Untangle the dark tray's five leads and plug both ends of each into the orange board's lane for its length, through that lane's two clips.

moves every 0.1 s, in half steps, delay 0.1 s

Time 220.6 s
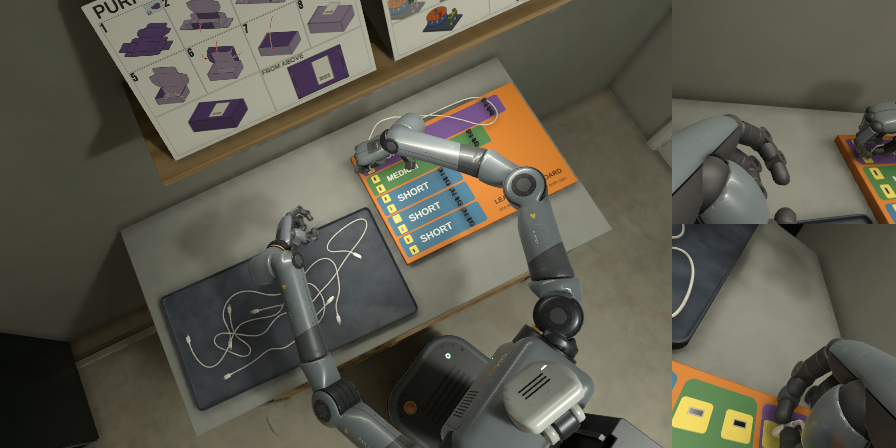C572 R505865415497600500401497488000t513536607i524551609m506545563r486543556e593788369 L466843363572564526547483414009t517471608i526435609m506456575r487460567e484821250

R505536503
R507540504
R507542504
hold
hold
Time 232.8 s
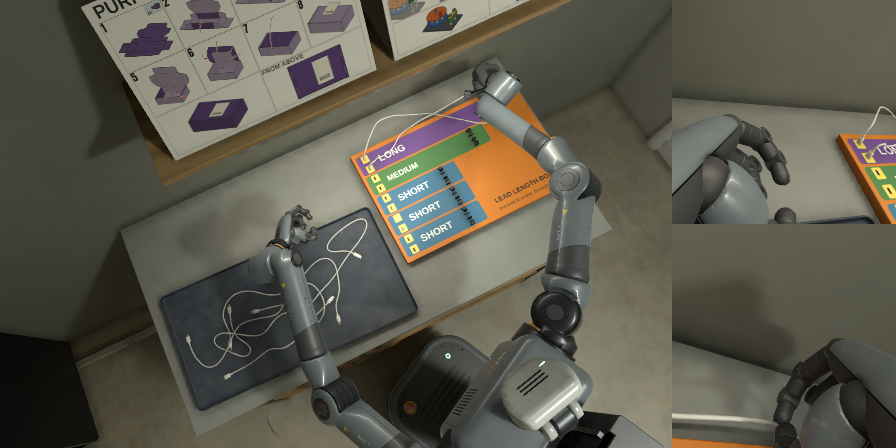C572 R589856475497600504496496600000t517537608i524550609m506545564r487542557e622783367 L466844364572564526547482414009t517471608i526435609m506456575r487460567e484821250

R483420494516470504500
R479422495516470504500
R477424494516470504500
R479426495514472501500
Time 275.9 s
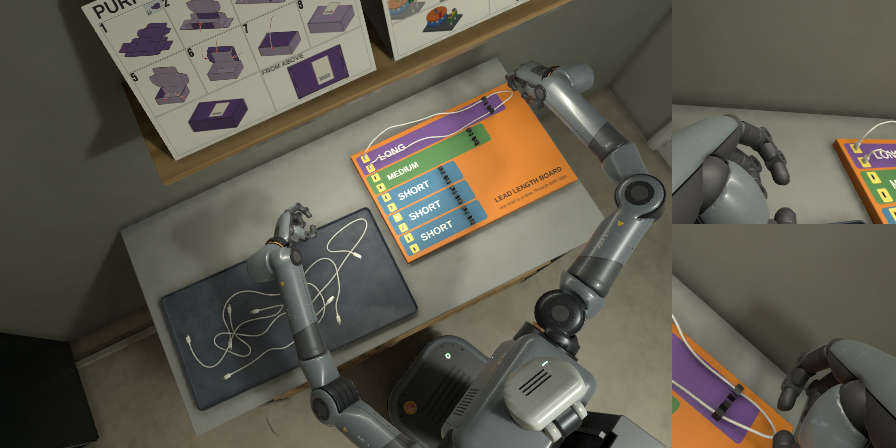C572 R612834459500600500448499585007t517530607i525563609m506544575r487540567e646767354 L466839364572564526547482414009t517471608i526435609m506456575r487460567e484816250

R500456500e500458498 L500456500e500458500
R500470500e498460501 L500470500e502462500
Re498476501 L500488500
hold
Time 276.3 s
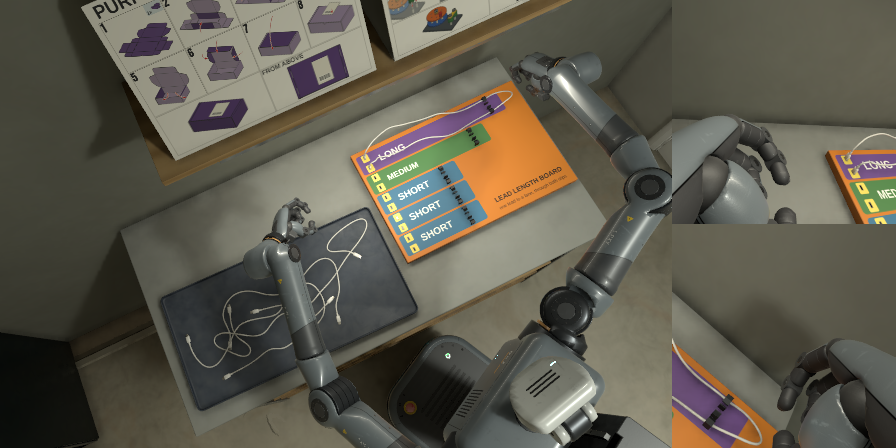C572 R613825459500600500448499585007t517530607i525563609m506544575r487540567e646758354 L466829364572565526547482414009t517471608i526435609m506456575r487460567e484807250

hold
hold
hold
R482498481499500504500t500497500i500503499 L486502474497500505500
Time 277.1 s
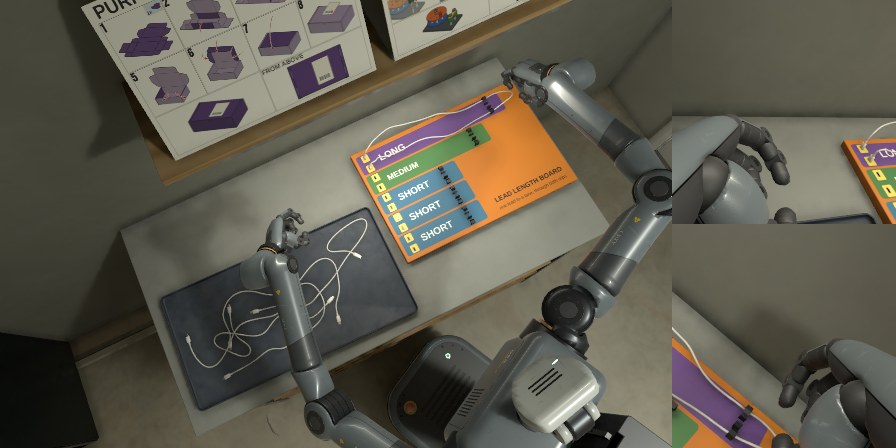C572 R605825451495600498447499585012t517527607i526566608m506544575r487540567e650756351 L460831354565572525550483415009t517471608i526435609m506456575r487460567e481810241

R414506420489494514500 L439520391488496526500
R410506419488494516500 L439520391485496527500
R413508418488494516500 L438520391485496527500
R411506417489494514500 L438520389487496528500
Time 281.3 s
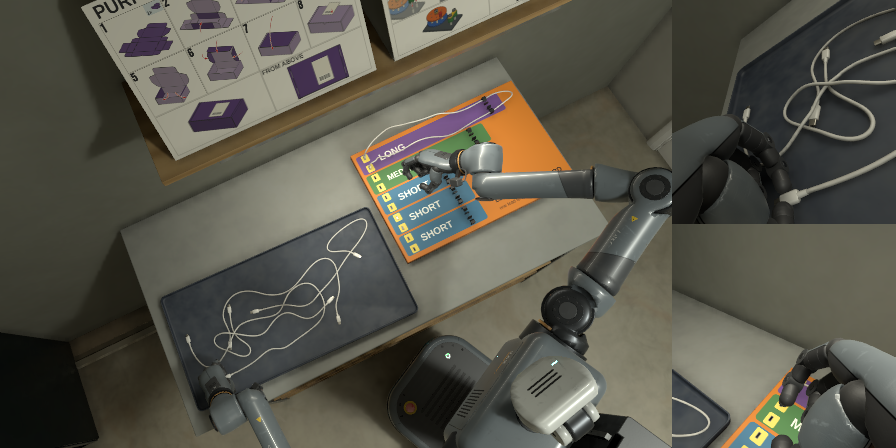C572 R536830390462586467434500575013t517526607i526567608m506544575r487540567e647757353 L405872262499600499569499428000t517466607i525444608m506456574r487460565e484817181

Lt501490496i499510495m500500497r500500497
L500502500m500500497r500500497
Lt502489496m500500497r500500497
Li499510494m500500497r500500497
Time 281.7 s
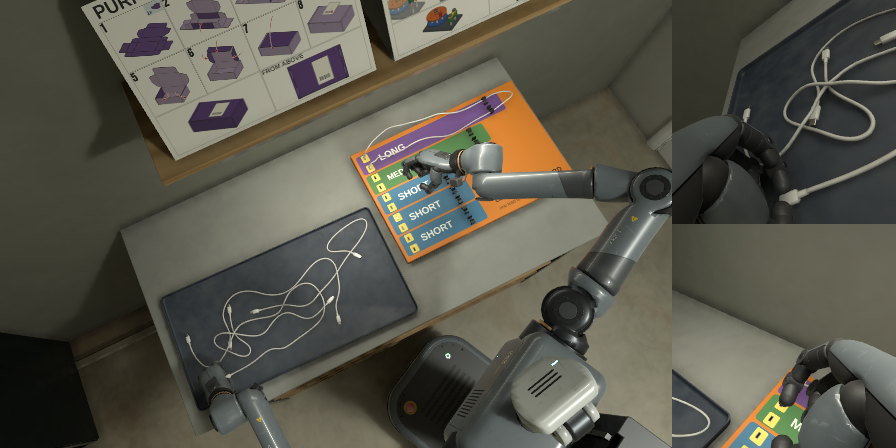C572 R536830390462586467434500575013t517526607i526567608m506544575r487540567e647757353 L405872262499600499569500428000t517466607i525444608m506456570r487460562e484817181

hold
Lm500500497r500499498
hold
hold
L500478500m500499498r500499499
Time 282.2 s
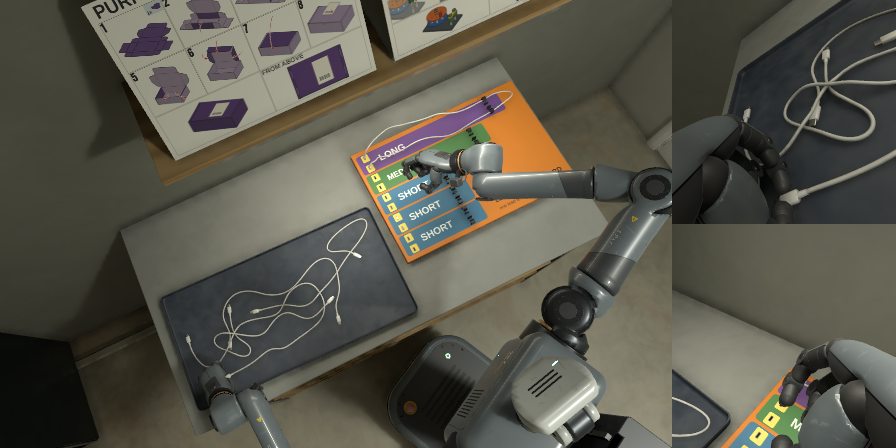C572 R536830390462586467434500575013t517526607i526567608m506544575r487540567e647757353 L405872262499600499569500427000t517466607i525444609m506456566r487459558e484817181

L500454500
L501440502
L506438508499502504500
L515428516495514513500
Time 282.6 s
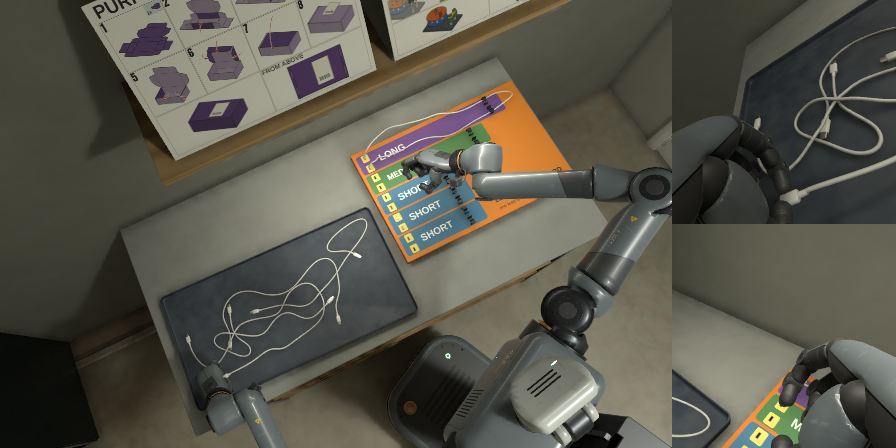C572 R536830390462587467434500575013t517526607i526567608m506544575r487540567e647757353 L405864262499600499569500428000t517465607i525444609m506455564r487458557e483815179

L525416526493526523500
L534400537491536531500
L543390545488540534500
L544386547487542536500
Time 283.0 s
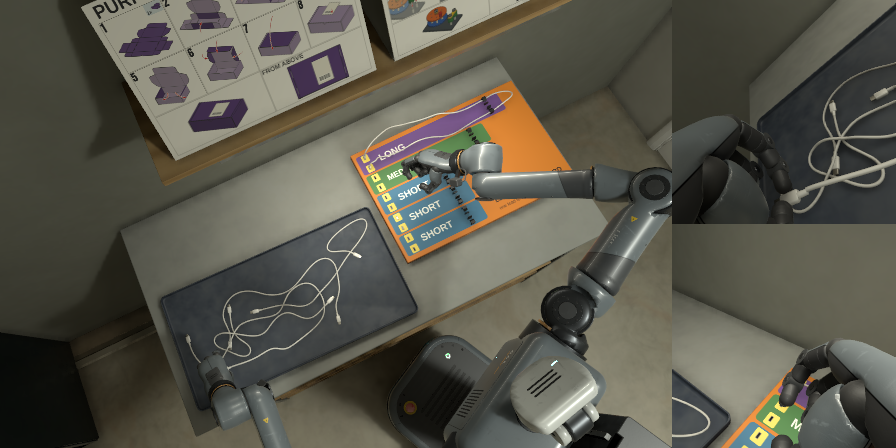C572 R536830390462586467434500575013t517526607i526567608m506544575r487540567e647757353 L409846268482598496555506416000t517465607i525444609m506455564r487458557e481809176

L544386547487542536500
L542386547487542536500
L541386545487542536500
L541386543487542536500
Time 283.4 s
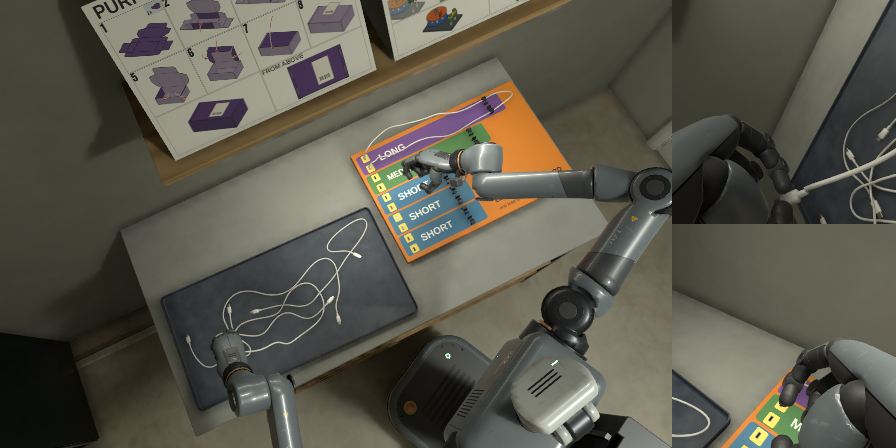C572 R536830390462586467434500575013t517526607i526567608m506544575r487540567e647757353 L417823277458590496527508404000t517465607i525444609m506455564r487458557e477799176

L540384540489542537500
L537382534492536535500
L532380528496528534500
L528376521501518531500
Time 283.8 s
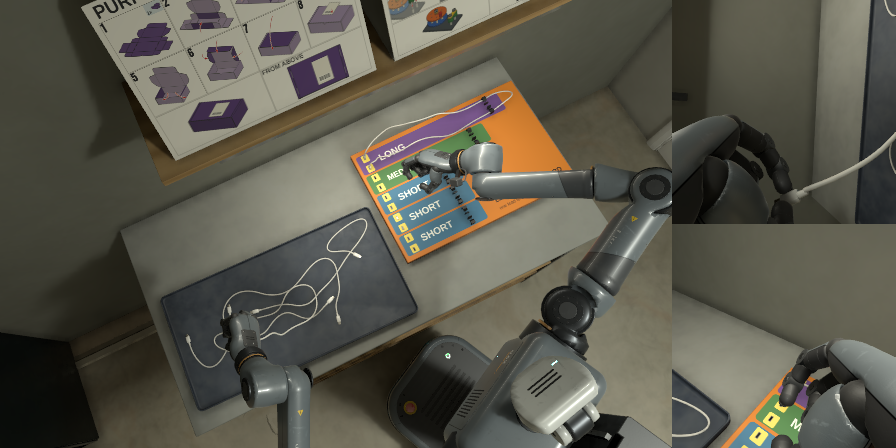C572 R536830390462586467434500575013t517526607i526567608m506544575r487540567e647757353 L425797287434575505495502400000t517465607i525444609m506455564r487458557e474790179

L525376516506512528500
L524376512508510529500
L522376509508508529500
L521374507508508529500
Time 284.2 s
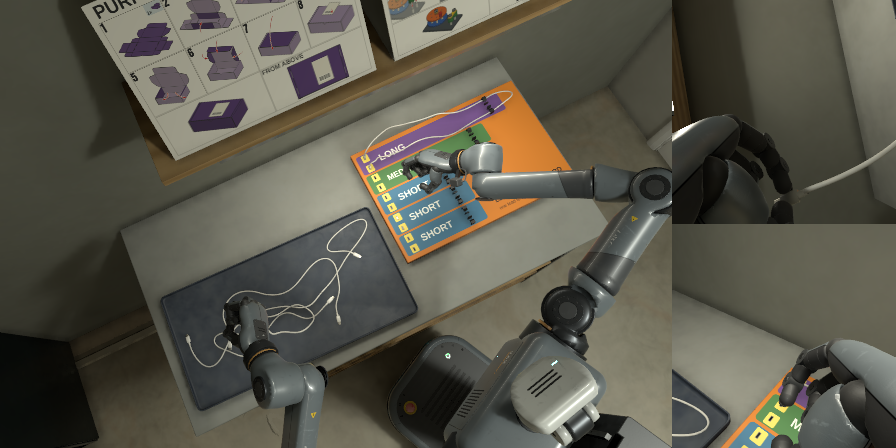C572 R536830390462586467434500575013t517526607i526567608m506544575r487540567e647757353 L432766292418555517480501402000t517465607i525444609m506455564r487458557e471782183

L520374509506508528500
L520374509505508530500
L519374507507508530500
L514374501508508529500
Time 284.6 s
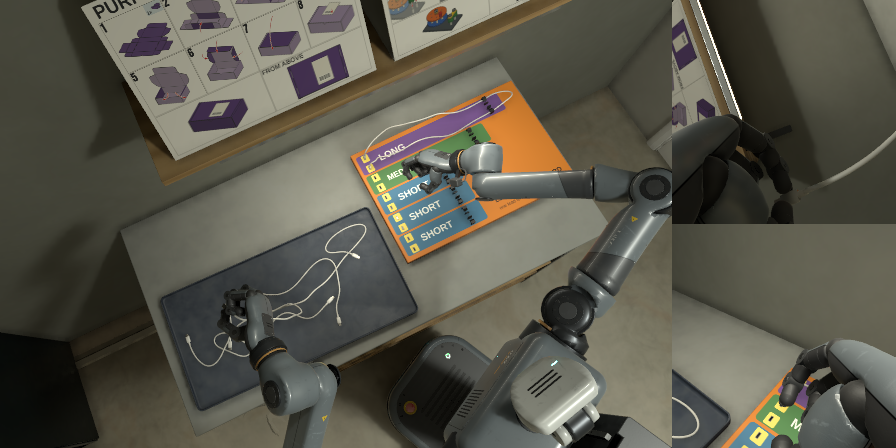C572 R536830390462587467434500575013t517526607i526567608m506544575r487540567e647757353 L436737294409535524474500403000t517465607i525444609m506455564r487458557e469773190

L511374498508508527500
L508378494509504525500
L502380490507502524500
L499382487507500524500
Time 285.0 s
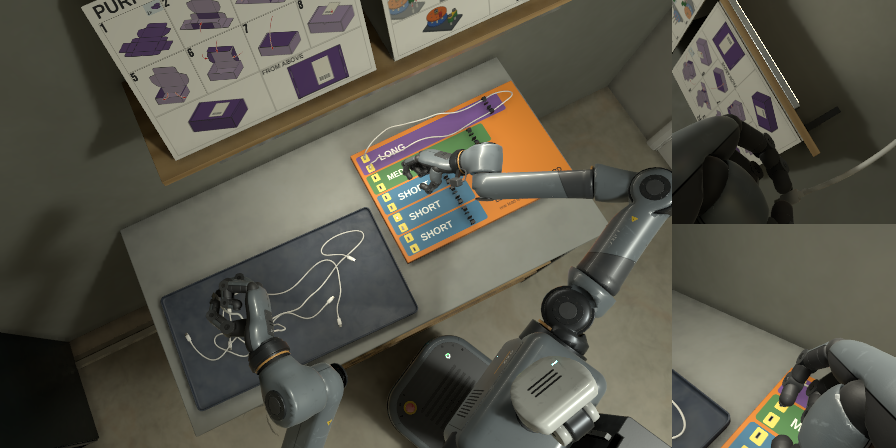C572 R536830390462587467434500575013t517526607i526567608m506544575r487540567e647757353 L438709294406515530470500405000t517465607i525444609m506455564r487458557e468764197

L496384483507500522500
L494382480507500522500
L494382480509500523500
L496382481509500523500
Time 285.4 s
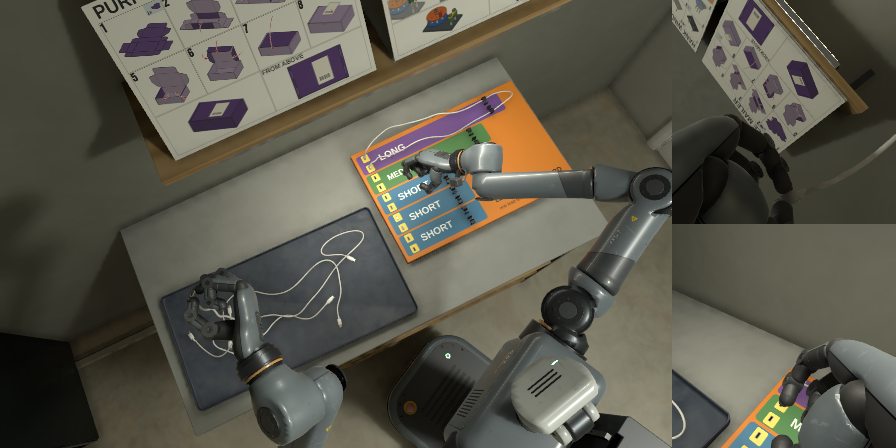C572 R536830390462587467434500575013t517526607i526567608m506544575r487540567e647757353 L437682290405497531469499405000t517465607i525444609m506455564r487458557e470753203

L496382481507500522500
L496380481507500522500
L496382483509500523500
L496388483507500522500
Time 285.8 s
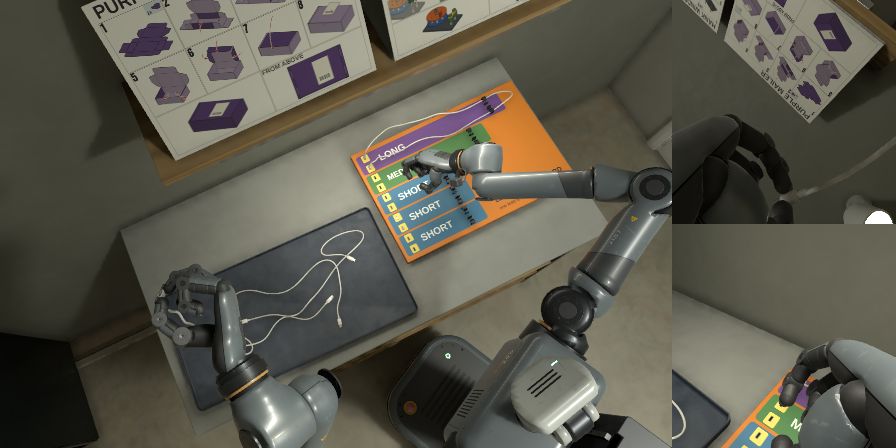C572 R536830390462587467434500575013t517526607i526567608m506544575r487540567e647757353 L436656286407480530469500405000t517465607i525444609m506455564r487458557e474741211

L496398483506500520500
L497418487507500516500
L498444491505500514500
L499472496
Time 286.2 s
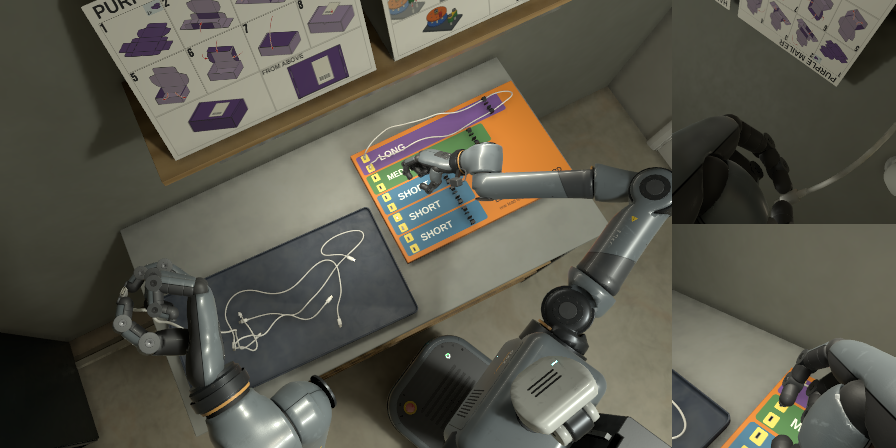C572 R536830390462586467434500575013t517526607i526567608m506544575r487540567e647757353 L435633283410466529469500405000t517465607i525444609m506455564r487458557e482729218

L499492498
hold
hold
Li499511493m500500499r500499499
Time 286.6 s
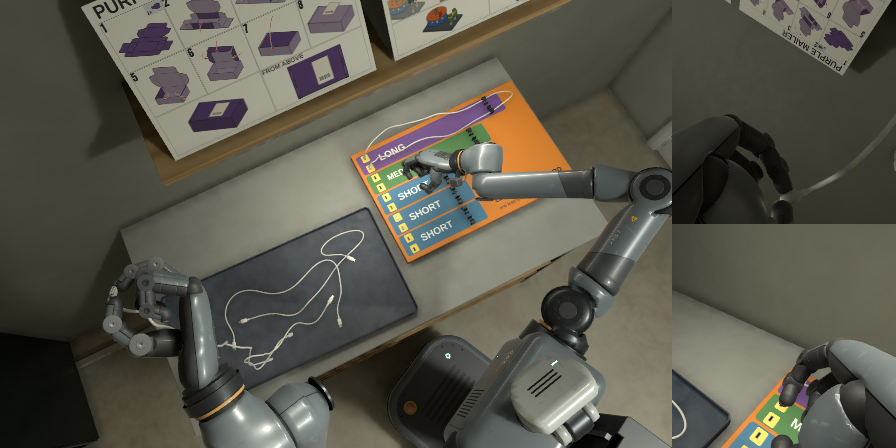C572 R536830390462586467434500575013t517526607i526567608m506544575r487540567e647757353 L435630282412463529469500405000t517465607i525444609m506455564r487458557e484727219

hold
hold
hold
hold
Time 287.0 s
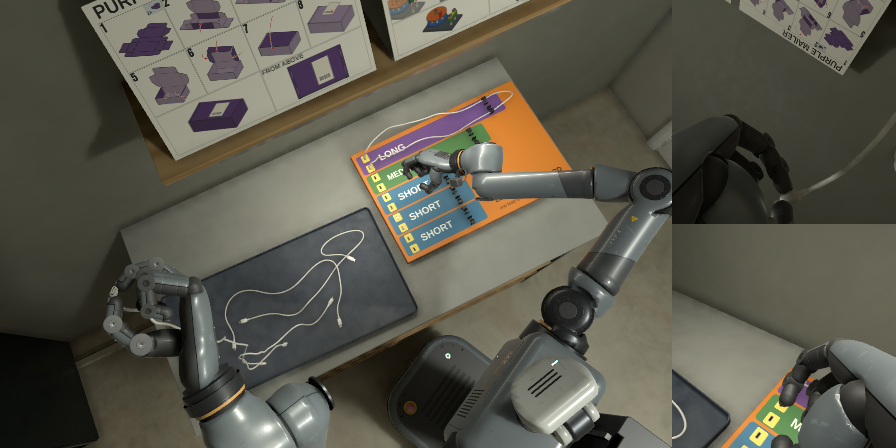C572 R536830390462586467434500575013t517526607i526567608m506544575r487540567e647757353 L435630282412463529469500405000t517465607i525444609m506455563r486457556e483727219

hold
hold
hold
hold
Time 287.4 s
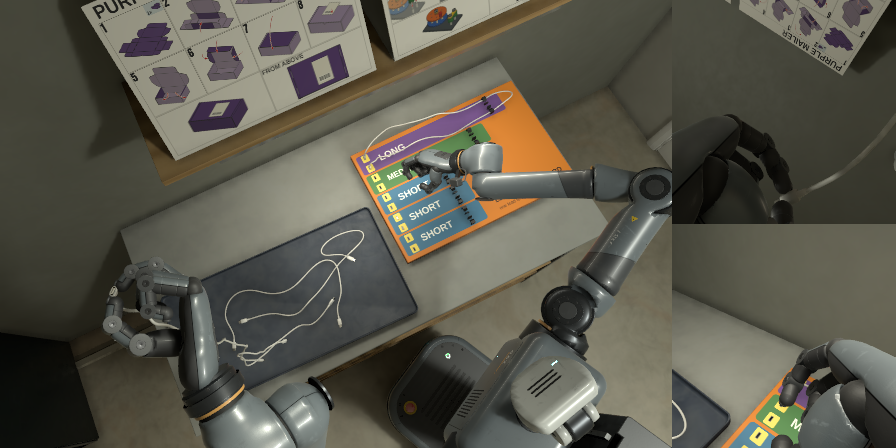C572 R536830390462586467434500575013t517526607i526567608m506544575r487540567e647757353 L435630282412463529469500405000t517465607i525444609m506455563r486457556e483727219

hold
hold
hold
hold
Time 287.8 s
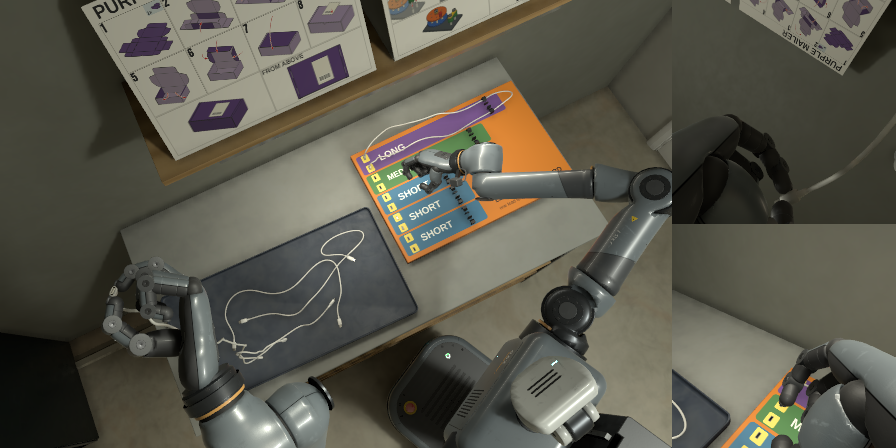C572 R536830390462586467434500575013t517526607i526567608m506544575r487540567e647757353 L435630282412463529469500405000t517465607i525444609m506455563r486457556e483727219

hold
hold
hold
hold
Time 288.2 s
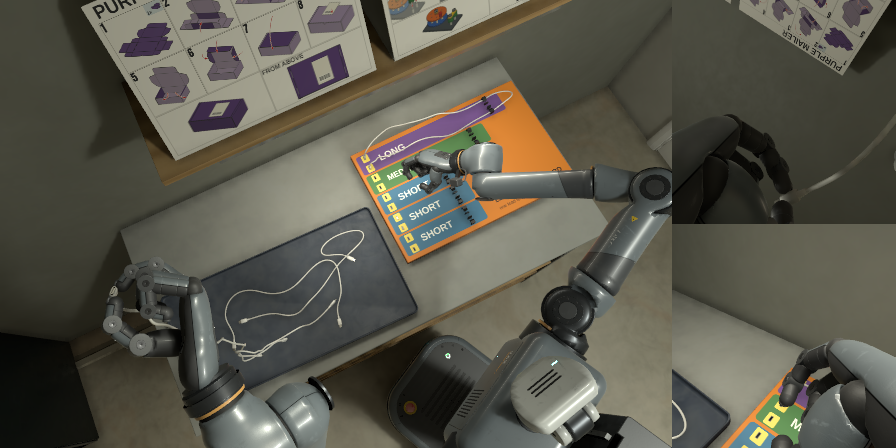C572 R536830390462586467434500575013t517526607i526567608m506544575r487540567e647757353 L435630282412463529469500405000t517465607i525444609m506455563r486457556e483727219

hold
hold
hold
hold
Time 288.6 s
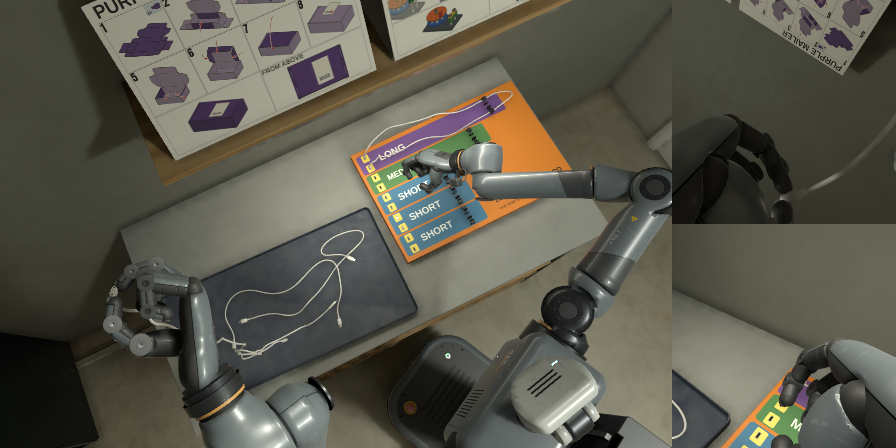C572 R536830390462586467434500575013t517526607i526567608m506544575r487540567e647757353 L435630282412463529469500405000t517465607i525444609m506455563r486457556e483727219

hold
hold
hold
hold
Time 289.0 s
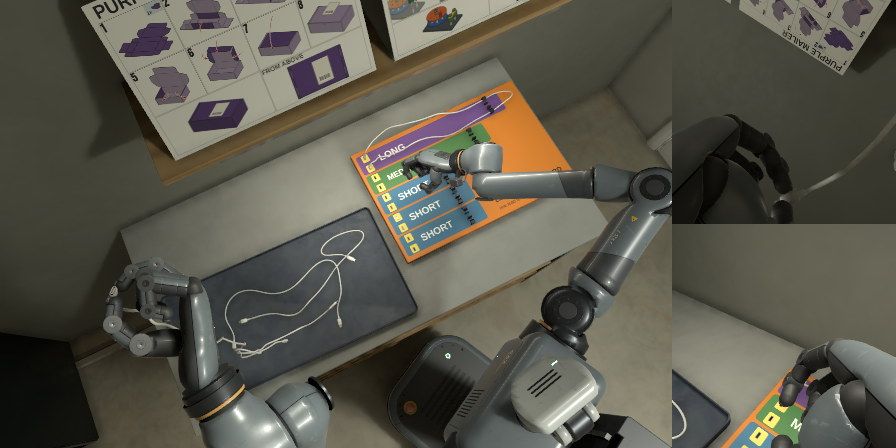C572 R536830390462586467434500575013t517526607i526567608m506544575r487540567e647757353 L435630282412463529469500405000t517465607i525444609m506455563r486457556e483727219

hold
hold
hold
hold
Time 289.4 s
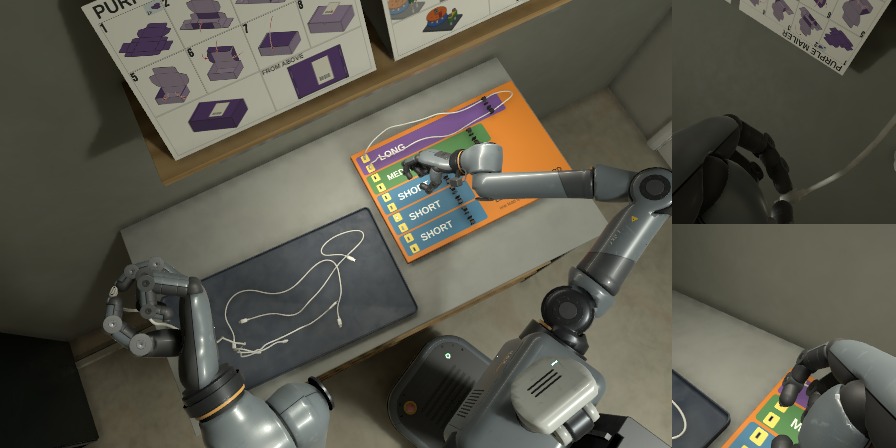C572 R536830390462586467434500575013t517526607i526567608m506544575r487540567e647757353 L435630282412463529469500405000t517465607i525444609m506455563r486457556e483727219

L500498498
R500494500 L500494498e501492494
R500484500e500484500 L500484500e501482494
R500472500e500472500 L500472498e499472496
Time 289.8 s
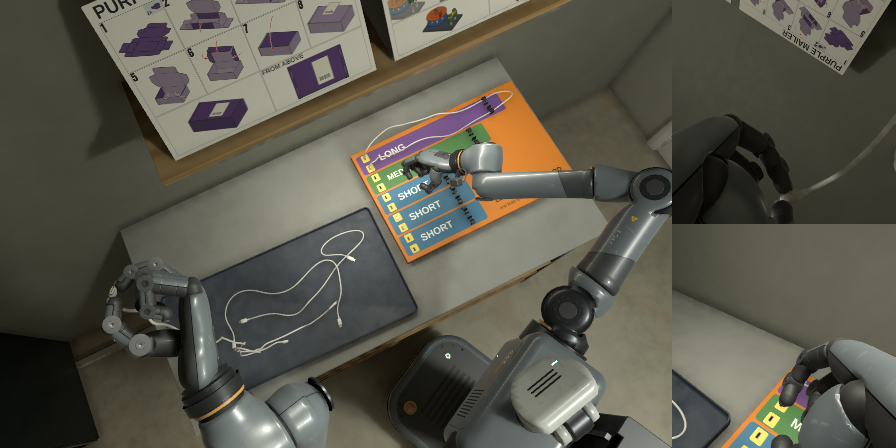C572 R536829390462586467434500575013t517526607i526567608m506544575r487540567e648756353 L435629282412463529469500405000t517465607i525444609m506455563r486457556e484727219

R500464498e500462500 L500464498e498464500
R500454500e500458500 L500456500e501456502
R502448500e503456497 L500448500e509448506
R500448500e503458497 L502448500e509450506
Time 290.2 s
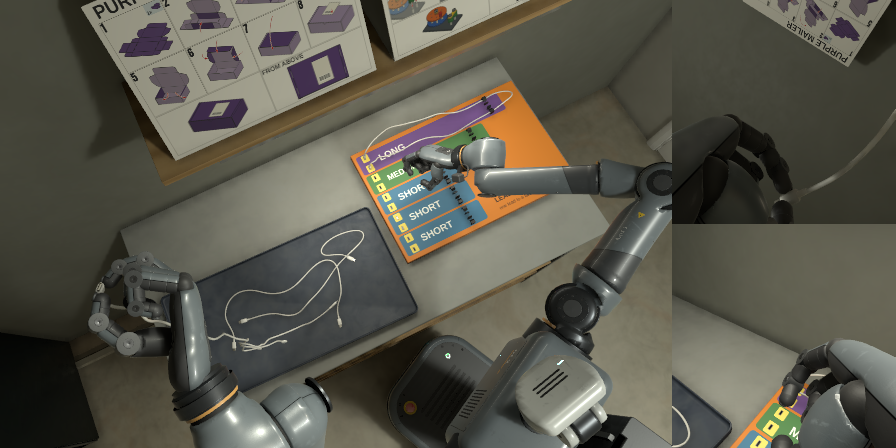C572 R536821390462586467434500575013t517526607i526567608m506544575r487540567e648749353 L435621282412463529469500405000t517465607i525444609m506455563r486457556e484719219

R500456498e500460500 L502454500e503456503
R500458500e500458500 L500458500e500460500
R500458500e500458500 L498460500t502490496i499512492e499460498
R500460500e500458500 L498460500e500460500
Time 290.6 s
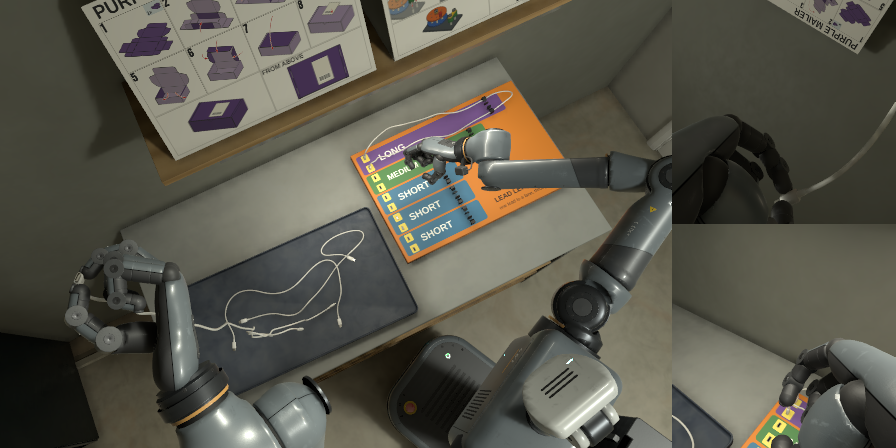C572 R536811390462586467434500575013t517526607i526567608m506544575r487540567e648739352 L435611282412463529469500405000t517465607i525444609m506455563r486457556e485708220

R500460500e500460500 L500460498e498462500
R500462500e500460500 L502460499e498460500
R500458500e500458500 L502458500e500458500
R500458500e500458500 L500458500e500458500
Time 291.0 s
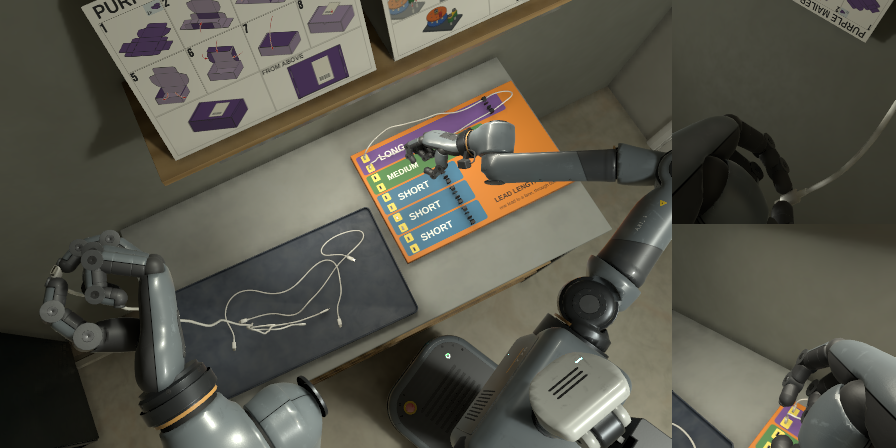C572 R536802390462586467434500575013t517526607i526567608m506544575r487540567e648730352 L435602282412463529469500405000t517466607i525444609m506455563r486457556e485699220

R500458500e500458500 L500458500e500460500
R500460500e500458500 L500460500e499462498
R500460498e500458500 L500460500e499460498
R500460498e500458500 L500460498e499460498
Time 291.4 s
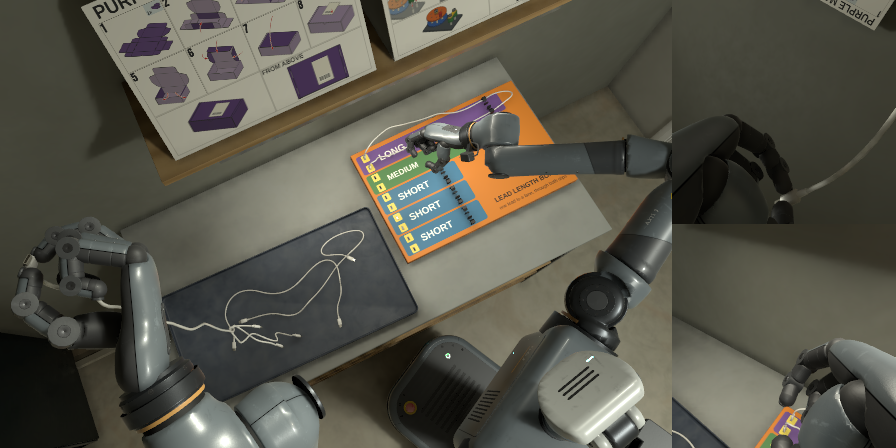C572 R536793390462586467434500575013t517526607i526567608m506544575r487540567e648721352 L435593282412463529469500405000t517466607i525444609m506455563r486457556e485690219

R500458500e500460500 L500458498e500460500
R500460500e500460500 L500460498e500460500
R500464500e500462502 L502464500e496464499
R502474500e497462503 L500472500e489472493
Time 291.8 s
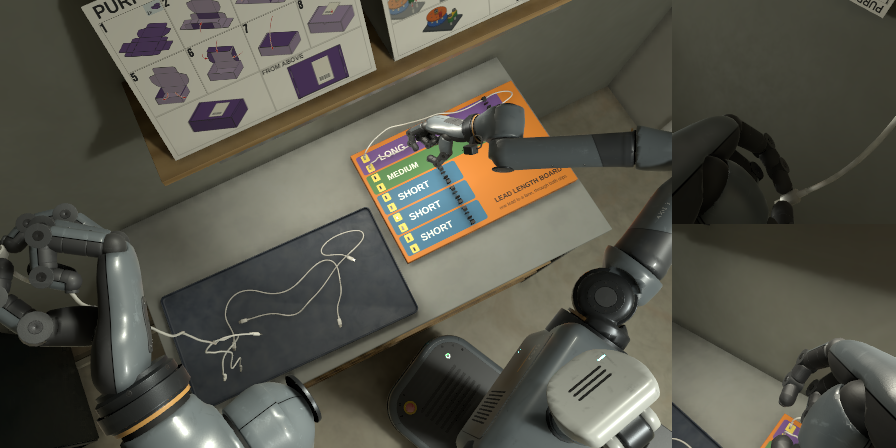C572 R536784390462586467434500575013t517526607i526567608m506544575r487540567e648712352 L435584282412463529469500405000t517466607i525444609m506455563r486457556e485681219

R500480500e497472503 L500482500e491482494
hold
hold
L500498500
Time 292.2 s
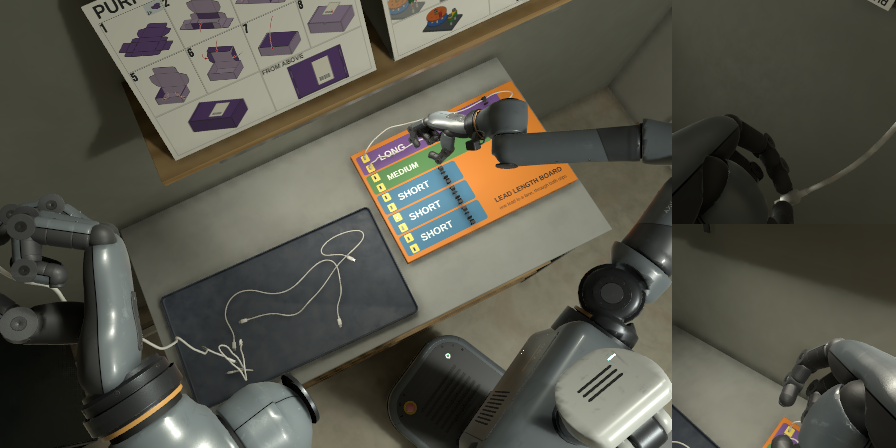C572 R536780390462587467434500575013t517526607i526567608m506544575r487540567e647706353 L435580282412463529469500405000t517466607i525444609m506455563r486457556e483677218

hold
R500498500
hold
hold
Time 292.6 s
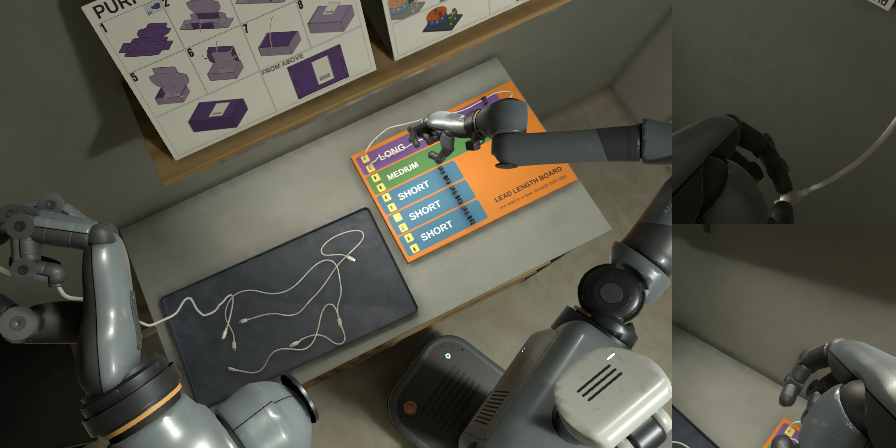C572 R536780390462586467434500575013t517526607i526567608m506544575r487540567e647707353 L435580282412463529469500405000t517466607i525444609m506455563r486457556e484677218

hold
hold
hold
hold
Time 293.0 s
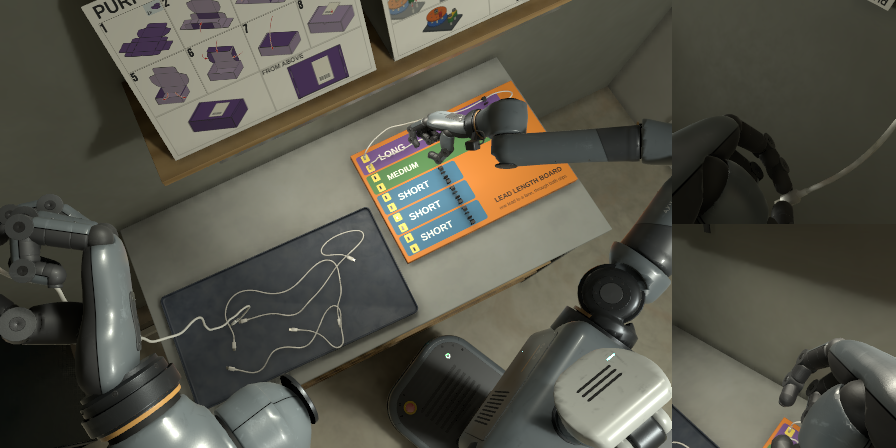C572 R536780390462587467434500575013t517526607i526567608m506544575r487540567e647707353 L435580282412463529469500405000t517466607i525444609m506455563r486457556e484677218

hold
hold
hold
hold
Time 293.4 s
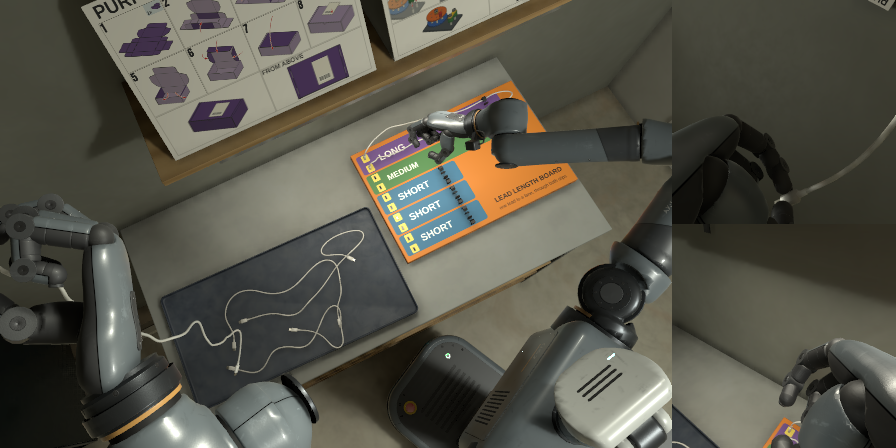C572 R536780390462586467434500575013t517526607i526567608m506544575r487540567e647707353 L435580282412463529469500405000t517466607i525444609m506455563r486457556e484677218

hold
hold
hold
hold
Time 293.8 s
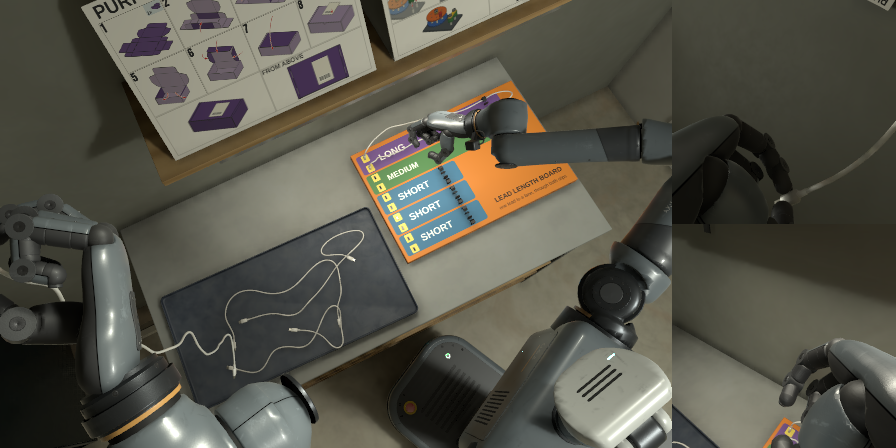C572 R536780390462586467434500575013t517526607i526567608m506544575r487540567e647707353 L435580282412463529469500405000t517466607i525444609m506455563r486457556e484677218

hold
hold
hold
hold
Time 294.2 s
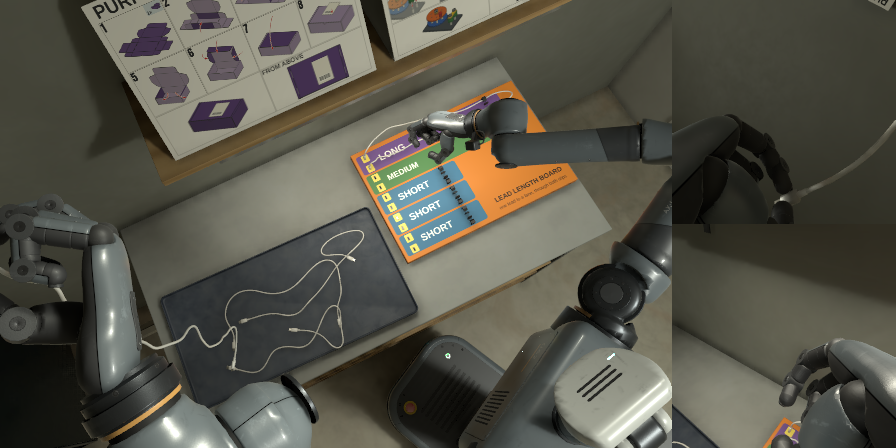C572 R536780390462586467434500575013t517526607i526567608m506544575r487540567e647707353 L435580282412463529469500405000t517466607i525444609m506455563r486457556e484677218

hold
hold
hold
hold
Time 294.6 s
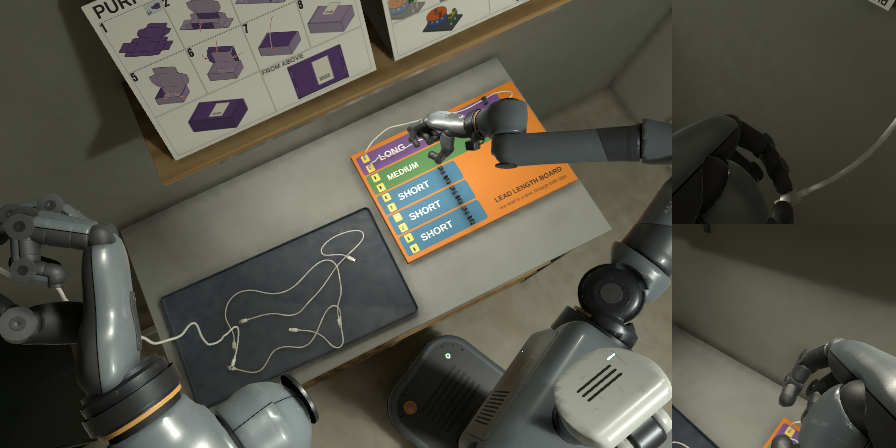C572 R536780390462586467434500575013t517526607i526567608m506544575r487540567e647707353 L435580282412463529469500405000t517466607i525444609m506455563r486457556e484677218

hold
hold
hold
hold
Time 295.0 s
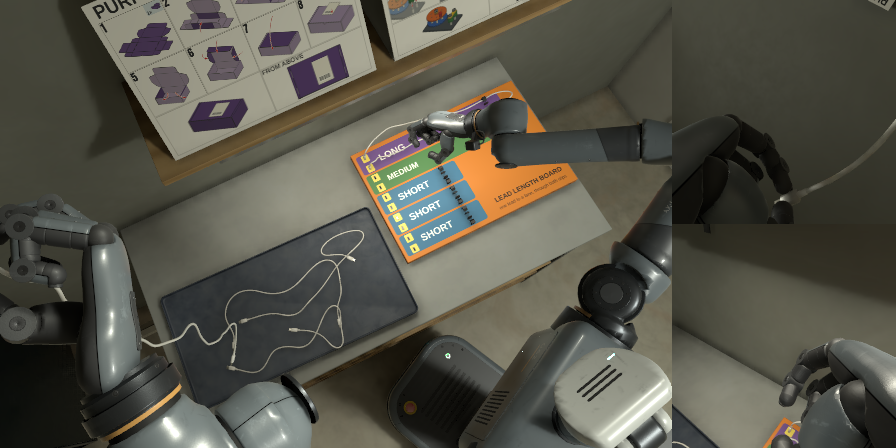C572 R536780390462586467434500575013t517526607i526567608m506544575r487540567e647707353 L435580282412463529469500405000t517466607i525444609m506455563r486457556e484677218

hold
hold
hold
hold
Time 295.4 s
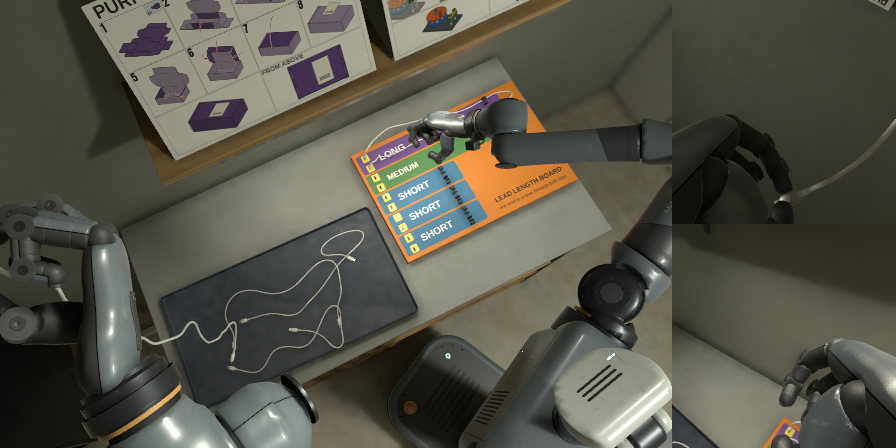C572 R536780390462586467434500575013t517526607i526567608m506544575r487540567e647707353 L435580282412463529469500405000t517466607i525444609m506455563r486457556e484677218

hold
hold
hold
hold
